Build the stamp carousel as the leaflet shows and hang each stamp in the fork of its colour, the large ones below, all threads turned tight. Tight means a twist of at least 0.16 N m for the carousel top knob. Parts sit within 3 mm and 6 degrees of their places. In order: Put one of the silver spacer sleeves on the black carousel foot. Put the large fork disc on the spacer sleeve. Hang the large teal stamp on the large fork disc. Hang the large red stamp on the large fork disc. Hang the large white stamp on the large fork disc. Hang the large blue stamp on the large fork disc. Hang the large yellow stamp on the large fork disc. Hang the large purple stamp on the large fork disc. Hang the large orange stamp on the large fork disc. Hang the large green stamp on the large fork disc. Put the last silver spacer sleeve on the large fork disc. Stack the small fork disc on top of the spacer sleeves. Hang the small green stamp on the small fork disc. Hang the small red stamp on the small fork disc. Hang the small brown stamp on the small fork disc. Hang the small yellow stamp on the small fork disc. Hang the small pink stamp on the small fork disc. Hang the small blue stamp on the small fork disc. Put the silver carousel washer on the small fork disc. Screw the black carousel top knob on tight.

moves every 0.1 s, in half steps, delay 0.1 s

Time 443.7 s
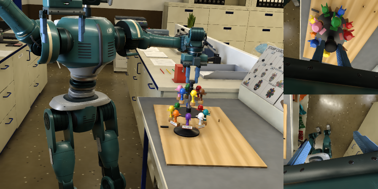C517 R440536500500600501420500440110e371496523 L562590599501600500599499516031e561556671

hold
L500500500500494500500
L500500500500470500500
L500500500500442500500
L500500500500416500500
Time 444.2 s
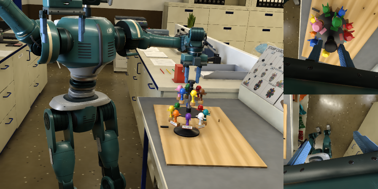C517 R440536500500600501420500440110e371496523 L562590599501600500597499525041e561556671

L500500500500400500500e501492498
L500500500500392500500
L500500500500390500500
L500500500500390500500
L500500500500390500500
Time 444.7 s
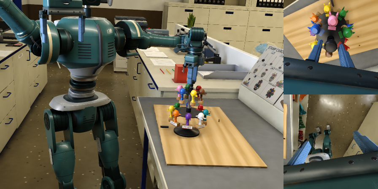C517 R440536500500600501420500440110e371497524 L562590599501600500541500591041e561555671

L500500500500390500500
L499500502500392500500
L500500500500392500500
L500500500500390500500
L500500500500390500500
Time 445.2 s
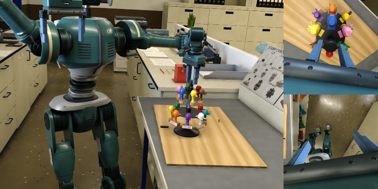C517 R440536500500600501420500440110e371497524 L562590599501600500445500584041e561555671

L500500500500390500500
L500500500500390500500
L500500500500390500500e501492498
L500500500500392500500
L500500500500392500500
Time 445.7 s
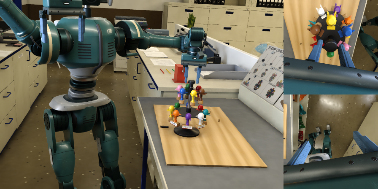C517 R440536500500600501420500440110e371497524 L562590599501600501400501498041e561555671

L500500500499390502500
L500500500500390500500
L500500500500390500500
L500500500500390500500
L500500500498390499500
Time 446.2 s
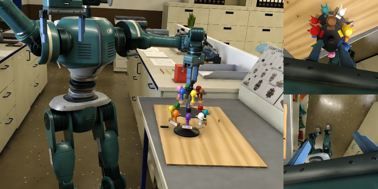C517 R440536500500600501420500440110e371497524 L562590599501600501448501415041e561555671

L500500500498392499500
L500500500500392500500
L500500500500390500500
L500500500500390500500
L500500500500394500500
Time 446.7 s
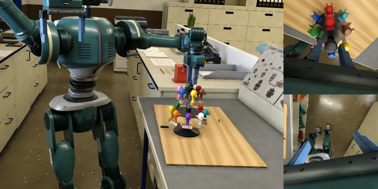C517 R440536500500600501420500440110e371497524 L562590599501600501544500410041e561555671

L500500500500406500500e500496500
L500500500500426500500
L500500500500456500500
L500502500500484500500
L500500500
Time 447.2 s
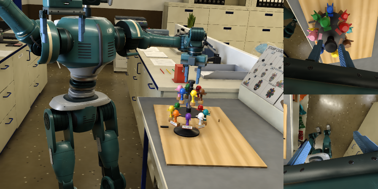C517 R440536500500600501420500440110e371496523 L562590599501600501593500464041e561555671

hold
hold
hold
L500498500500500500460
hold
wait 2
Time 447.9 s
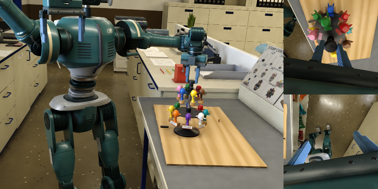C517 R440536500500600501420500440110e371496523 L562590599501600501594499465031e561555671

L500500500500506500500
L500500500500530500500
L500500500500558500500
L500500500500584500500
L498500499500600500500
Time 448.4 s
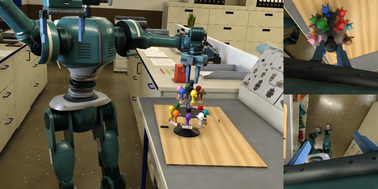C517 R440536500500600501420500440110e371496523 L562590599501600501580500439030e561555671

L498500499500608500500
L498500499500610500500
L498502499500610500500e500496500
L497502501500610500500
L499502502500608500500
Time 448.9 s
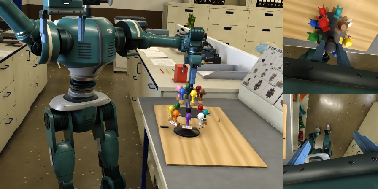C517 R440536500500600501420500440110e371496523 L562590599501600500503500400030e561555671

L499502502502610501500
L499502502502610501500
L499502502502610501500
L499502502502608501500
L499502502502608501500
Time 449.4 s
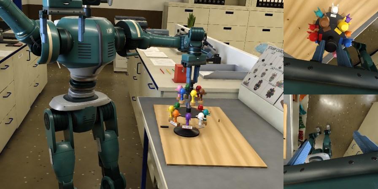C517 R440536500500600501420500440110e371496523 L562590599501600500412501452030e561555671

L499502502502610501500e501494498
L499502502503610499500
L499502502501610498500
L501502503500610500500
L501502503500610500500
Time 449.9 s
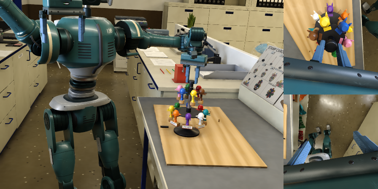C517 R440536500500600501420500440110e371496523 L562590599501600500413501549030e561555671

L501502503501610498500
L501502503501610498500
L502502501500608500500
L502502501500608500500
L502502501501610498500
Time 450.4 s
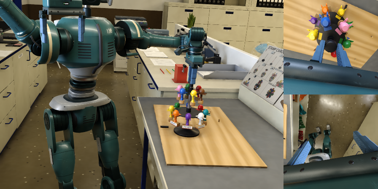C517 R440536500500600501420500440110e371496523 L562590599501600500494500600030e561555671

L502502501501610498500
L502502501500610500500
L502502501500610500500e500492500
L502502501500606500500
L500502500500594500500
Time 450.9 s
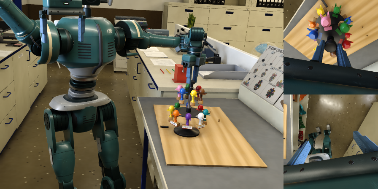C517 R440536500500600501420500440110e371497523 L562590599501600500581499558030e561555671

L500502500500576500500
L500502500500544500500
L500502500500516500511
hold
hold
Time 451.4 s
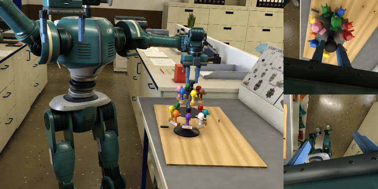C517 R440536500500600501420500440110e371497524 L562590599501600500599499516035e561555671

hold
L500500500500494500500
L500500500500472500500
L500500500500446500500
L500498500500420500500
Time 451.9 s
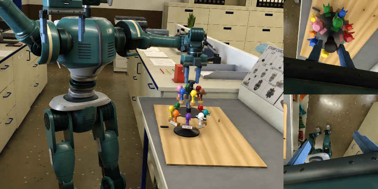C517 R440536500500600501420500440110e371497524 L562590599501600500596499530041e561555671

L500498500500404500500
L501500498500398500500
L501500498500398500500
L500500500500398500500
L500500500500396500500
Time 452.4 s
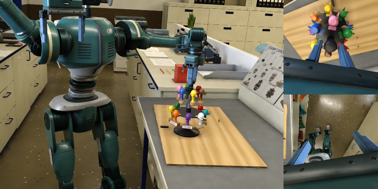C517 R440536500500600501420500440110e371497524 L562590599501600500538499593041e561556671

L500500500500398500500
L500500500500398500500
L500500500500398500500e500496500
L500500500500398500500
L500500500500396500500
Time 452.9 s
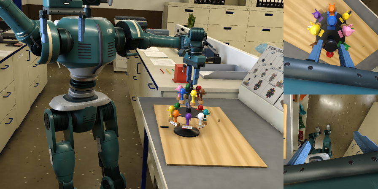C517 R440536500500600501420500440110e371497524 L562590599501600500456500590041e561555671

L500500500500396500500
L500500500500398500500
L500500500500400500500
L500500500500412500500
L500502500500430500500
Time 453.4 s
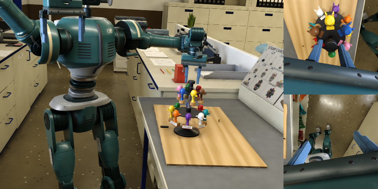C517 R440536500500600501420500440110e371496523 L562590599501600500400501508041e561556671

L500502500500460500500
L500500500500486500500
L500498500500498500500
hold
hold
